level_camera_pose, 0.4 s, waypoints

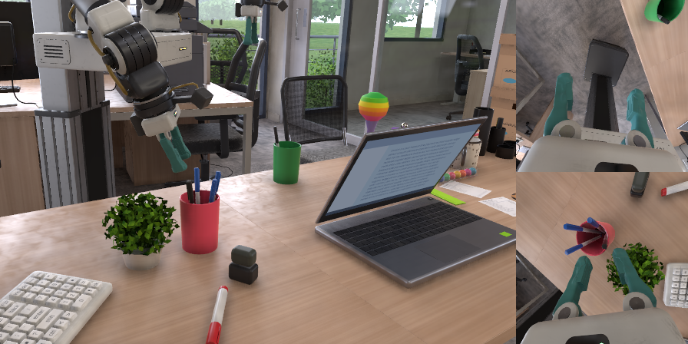R -125 233 752, 34 92 18, -1 20 -98, 28. L -17 66 1365, 0 100 0, -21 0 -98, 72. Camera 1171, 1 32 95, 100 -3 0
R469558438534592518499520402028 L496516591500600500479500402072

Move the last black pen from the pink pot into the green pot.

R473573440534592519500520402028
